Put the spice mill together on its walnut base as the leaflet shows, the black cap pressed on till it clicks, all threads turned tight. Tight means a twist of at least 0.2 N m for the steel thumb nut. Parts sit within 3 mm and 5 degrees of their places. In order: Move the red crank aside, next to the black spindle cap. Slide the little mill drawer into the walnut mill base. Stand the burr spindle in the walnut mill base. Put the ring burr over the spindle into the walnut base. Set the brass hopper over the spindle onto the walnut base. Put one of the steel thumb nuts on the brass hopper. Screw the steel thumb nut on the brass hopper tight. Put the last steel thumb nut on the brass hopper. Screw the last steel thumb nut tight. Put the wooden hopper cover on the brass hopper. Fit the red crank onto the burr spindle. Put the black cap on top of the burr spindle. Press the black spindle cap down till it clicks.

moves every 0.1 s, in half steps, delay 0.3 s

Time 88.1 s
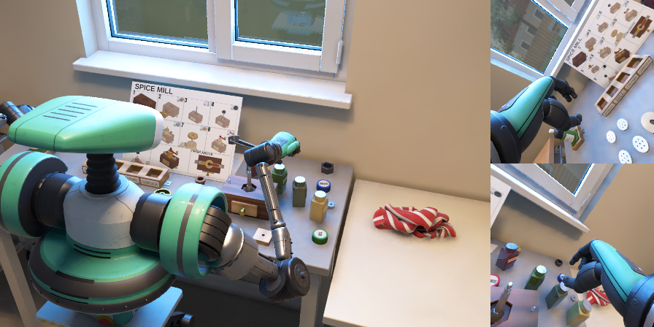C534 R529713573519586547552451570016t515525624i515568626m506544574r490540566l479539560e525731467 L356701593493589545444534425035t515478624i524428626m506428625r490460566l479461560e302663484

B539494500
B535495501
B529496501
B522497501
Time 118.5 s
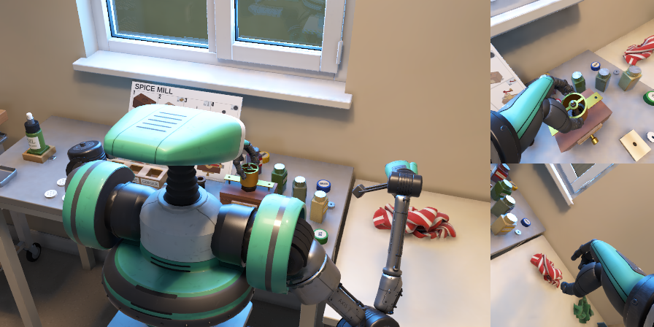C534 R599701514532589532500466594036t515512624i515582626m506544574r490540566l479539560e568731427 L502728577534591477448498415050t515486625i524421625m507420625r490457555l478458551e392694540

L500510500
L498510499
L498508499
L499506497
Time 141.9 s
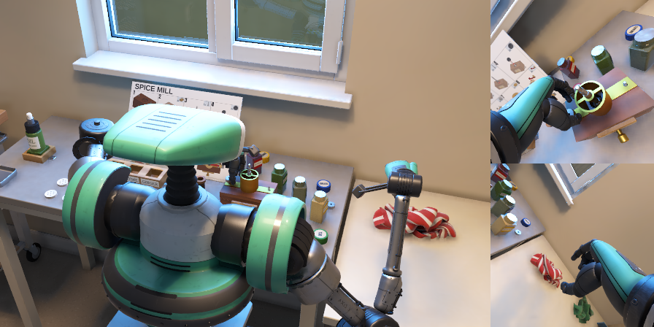C534 R599701514533589532500466594036t515512624i515582626m506544574r490540566l479539560e568730426 L492738582501600500469500405032t515477624i523430625m506430625r490459564l478460558e400679544

L460502464t491492499e463494488
L494502454t498496500
L525498464t501500500
L548500473
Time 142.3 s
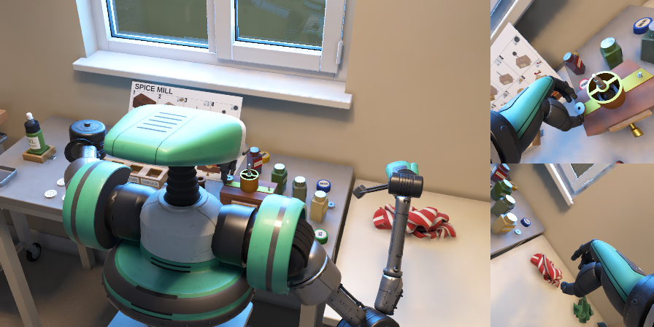C534 R599701514532589532500466594036t515512624i515582626m507544574r490540566l479539560e568730426 L484738584500600501469501405035t516479625i523429625m506430625r490460566l479461560e392680542

L557500482i501509499
L551500510i501510498
L533498537i500504499m501508499
L501498546i500499500
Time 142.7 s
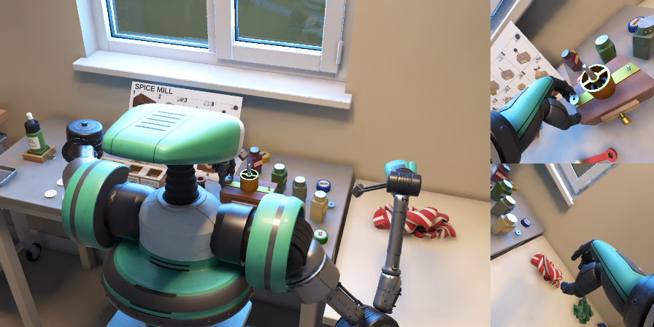C534 R598701514533589532500466594036t515512624i515582626m506544574r490540566l479539560e568730427 L484738578500600501470501405036t514476625i523421627m506429625r490460566l479461560e393679542

L475500535m500501500e486494497
L459502524
L450500510
L449500485t492495499m500499500
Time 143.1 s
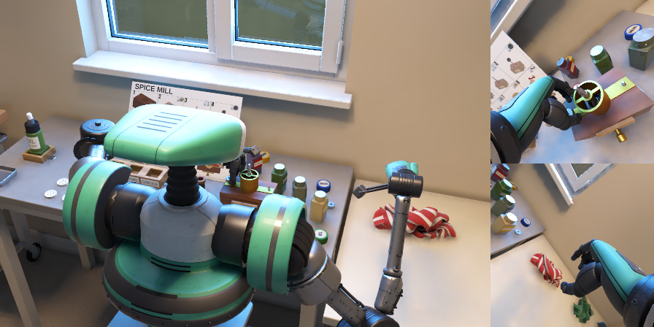C534 R599701514532589532500466594036t515512624i515582626m507544574r490540566l479539560e568730426 L492738583500600500469500405031t515477625i524431625m507430625r490460566l479461560e400680544

L461500462t492492498
L494502454t498496499
L525500464t501500500
L549500471e545496514
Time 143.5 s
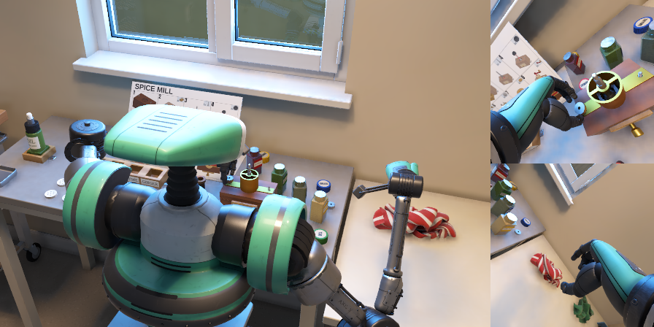C534 R599701514532589532500466594036t515512624i515582626m506544574r490540566l479539560e568730426 L484738584500600500469501405034t516479625i524430625m506430625r490460566l479461560e392679542

L557500482i500509499
L551500510i500510499
L532498539i500504499m500508498
L502498548i500499500m500504499
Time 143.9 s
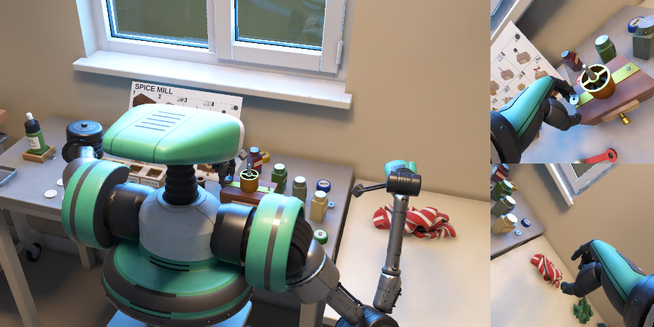C534 R598701515533589532500466594036t515512624i515582626m507544574r490540566l479539560e568730427 L485738578500600501470501405037t515476624i524422626m506426626r490460566l479461560e393679542

L477500536m500501500
L458502521
L451500508
L449500485t491496499e453492487
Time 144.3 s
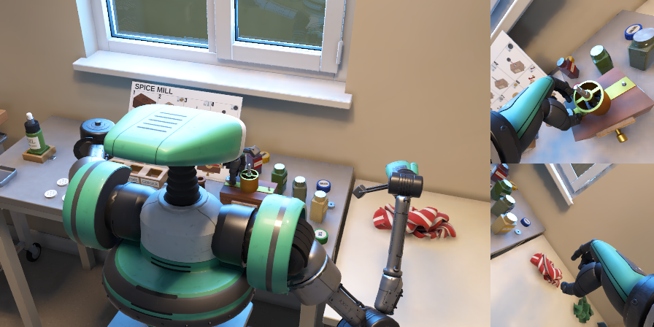C534 R599701514532589532500466594036t515512624i515582626m507544574r490540566l479539560e568730426 L492738583500600500469500405031t515477624i524432625m506430625r490460566l479461560e400680544

L461502462t491492499
L492502453t497496500
L525500464t501499500
L548500473t502501500
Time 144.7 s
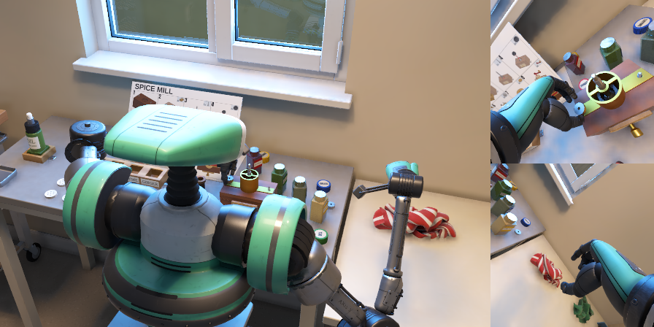C534 R599701514532589532500466594036t515512624i515582626m507544574r490540566l479539560e568731426 L484738584500600501469501405034t516479624i524430625m506430625r490460566l479461560e393679542

L557500482i501509499
L551498510i500510499
L534498538i500504499m501508498
L503498547i500499500m500504499e508494502
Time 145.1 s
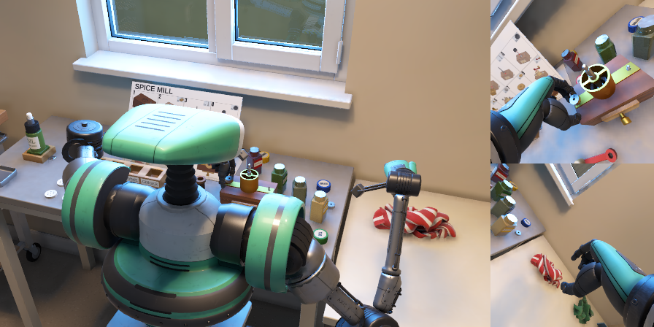C534 R598701515533589532500466594036t515512624i515582626m506544574r490540566l479539560e568731427 L485738578500600501470501405036t514476624i524422626m506427626r490460566l479461560e393680542

L475500535m500501500
L457500523m500499500
L451500508
L449500485t492495499m500499500
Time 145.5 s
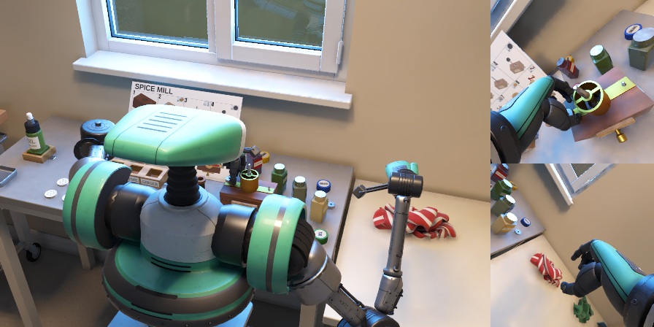C534 R599701514532589532500466594036t515512624i515582626m507544574r490540566l479539560e568731426 L492738583500600500469500405030t515477624i524431625m507431625r490460566l479461560e400680544

L461500462t492492499
L494502454t497496500
L520500465t500499500
L525500477t502501500
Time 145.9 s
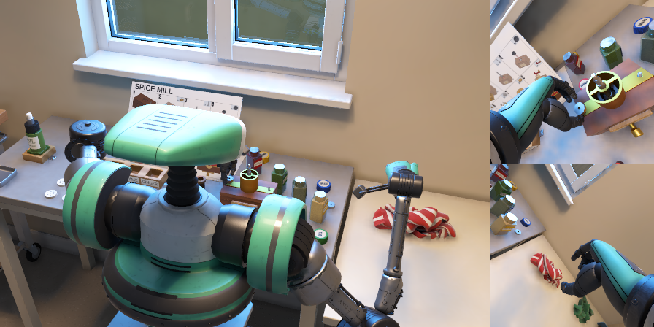C534 R599701514532589532500466594036t515512624i515582626m507544574r490540566l479539560e568730426 L484738584500600501469501405034t516479624i524430625m506430625r490460566l479461560e392679542

Li500509499
Li499512499m500501500
Li499513499
Li499514498m500503500
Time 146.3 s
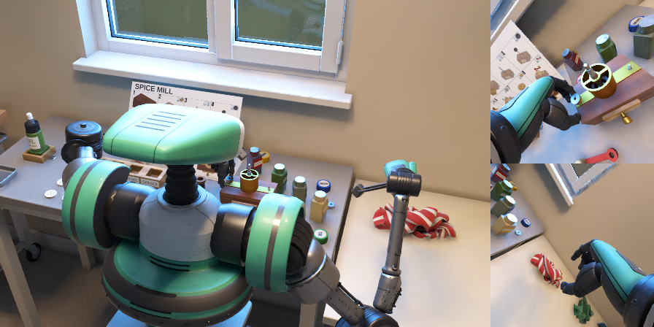C534 R599701515533589532500466594036t515512624i515582626m507544574r490540566l479539560e568730427 L484738578500600501470501405036t514476624i524421626m506429625r490460566l479461560e392680542

L515502488i499516497m500504499e513494505
L537502481i498517497
L547502495i498517497m501505499
L543500526m501509498
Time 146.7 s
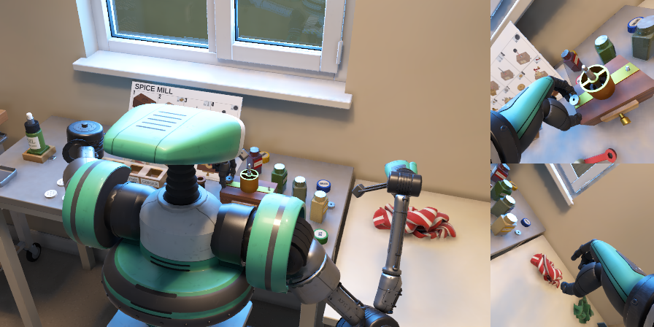C534 R599701514533589532500466594036t515512624i515582626m506544574r490540566l479539560e568730426 L484738578501600501470501405037t515477624i525422626m506427626r490460566l479461560e392680542

L516500547i500497501m501510499
L489498544i501491502m500502500
L466500527i501491502m500498501
L453500516
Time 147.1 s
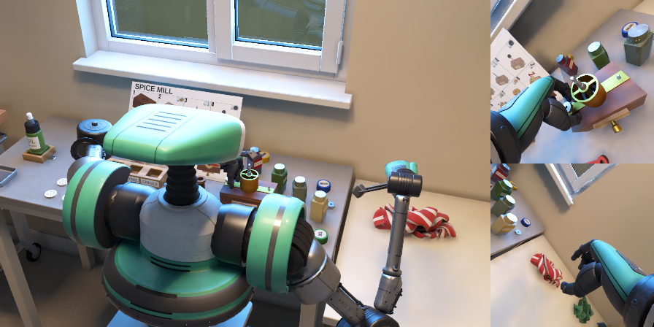C534 R599701514533589532500466594036t515512624i515582626m506544574r490540566l479539560e568731426 L492738579500600500469500405027t515477624i523440623m506430625r490460566l479461560e399680544

L448502496t493496500m500497500e455492488
L452500471t491492500
L477500457t494493499
L509500460t500499500
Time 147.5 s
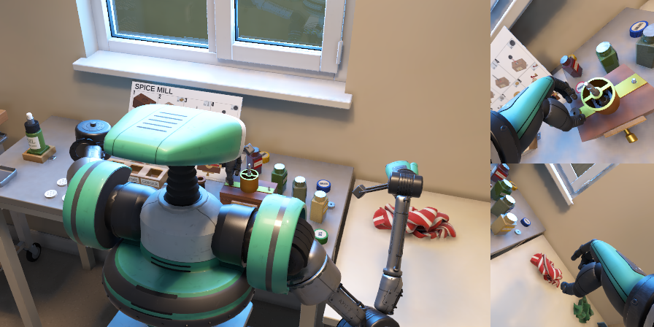C534 R599701514532589532500466594036t515512624i515582626m507544574r490540566l479539560e568731426 L488738584501600500469500405037t522483625i524431626m506431625r490460566l479461560e396680543

L538500470
L557500473
L554500496t501501500i500510498
L545500526i500508498m501506499
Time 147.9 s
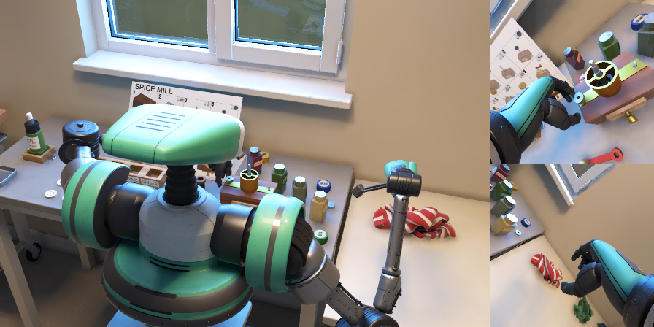C534 R598701514533589532500466594036t515512624i515582626m506544574r490540566l479539560e568731427 L482738579500600501470501405033t513475624i523425626m507429625r490460566l479461560e390679541

L517498545i500501500m500507499e524496506
L487500543m500502500e494494499
L465500529i500498501e476494494
L453500516m500499500
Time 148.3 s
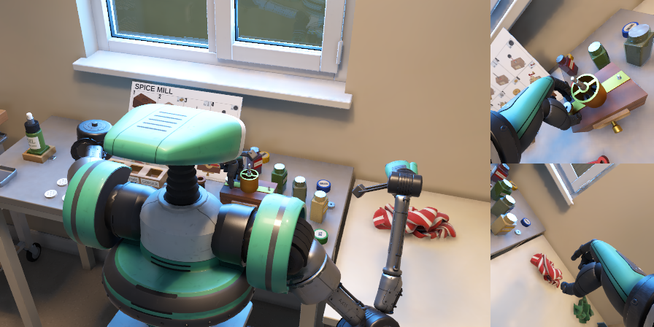C534 R599701514533589532500466594036t515512624i515582626m507544574r490540566l479539560e568731426 L491739578500600500469500405032t515476624i524430625m506427626r490460566l479461560e399680544

L450500497t494497499
L452500471t491493499
L477500457t494493499
L509500460t499498500
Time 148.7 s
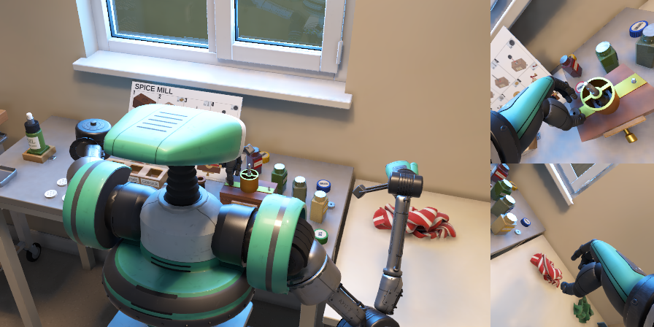C534 R599701514532589532500466594036t515512624i515582626m507544574r490540566l479539560e568730426 L489739584501600500469500405035t522481625i524430626m506430625r490460566l479461560e396679543

L538500470t501500500
L557500473i500506499
L554500496i500510498e549498514
L545500526t501501500i500508498m501506498e544496511
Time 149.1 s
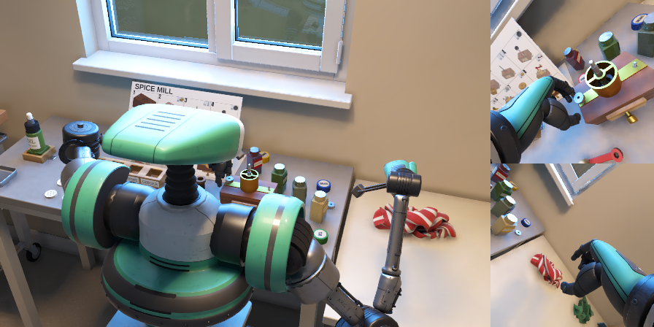C534 R598701514533589532500466594036t515512624i515582626m507544574r490540566l479539560e568730427 L481738580501600501470501405032t513476624i524427626m506430625r490460566l479461560e390680541

L516498547i500501500m500507498
L487498543i500498501m500502500
L465500529m500500501
L453502516
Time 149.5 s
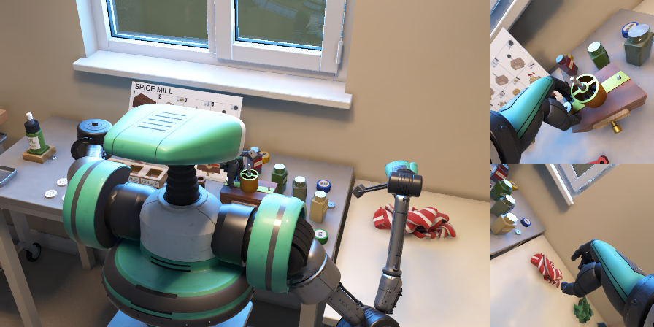C534 R599701514533589532500466594036t515512624i515582626m507544574r490540566l479539560e568730426 L491739578500600500469500405032t514476624i524431625m506427626r490460566l479461560e399680544

L450502497t494496500
L452502471t491493499
L477502457t493492499
L508500459t499498500e502494501
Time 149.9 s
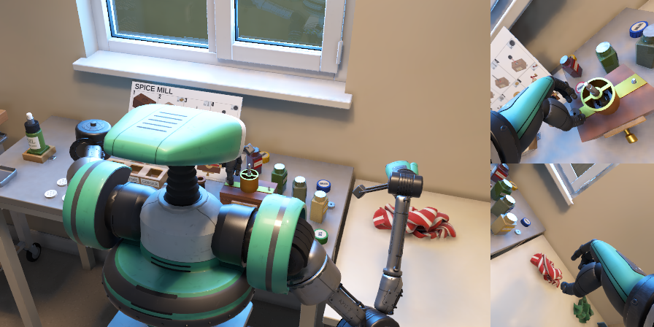C534 R599701514532589532500466594036t515512624i515582626m507544574r490540566l479539560e568730426 L488738585501600500469500405038t523483625i524430626m506430626r490460566l479461560e396680543

L536500469t501500500
L557500473i501506499
L554500496i500510499
L545498526t501501500i500508498m501506498
